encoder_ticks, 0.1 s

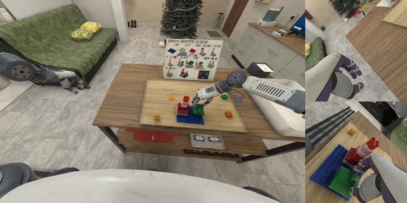R joints 83 59 -97 93 121 -59 -69, 515 -242 872, 1 0 -100, 2 100 0, 25, tips 14 26 124, 23 66 125, 5 66 124, -10 43 56, -22 42 51. L joints 62 95 -59 116 84 -55 15, 465 430 992, 1 0 -100, -99 17 -1, 16, tips 15 -31 124, 24 -62 126, 6 -62 125, -10 -40 66, -22 -39 60. Torso joints 660. Base. Head 5 51. Camera 120 8 1366, 63 5 -78, 9 -100 0
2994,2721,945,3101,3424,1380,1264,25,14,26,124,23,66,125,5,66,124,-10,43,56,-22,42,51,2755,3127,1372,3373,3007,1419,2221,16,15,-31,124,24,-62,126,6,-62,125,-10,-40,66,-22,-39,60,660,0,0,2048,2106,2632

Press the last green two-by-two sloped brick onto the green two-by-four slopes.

2993,2712,925,3088,3435,1387,1253,10,20,68,105,21,46,117,5,47,116,-10,44,55,-21,42,51,2757,3118,1377,3367,3006,1408,2222,16,15,-32,124,24,-62,126,6,-63,126,-10,-40,66,-21,-39,60,658,0,0,2048,2106,2632
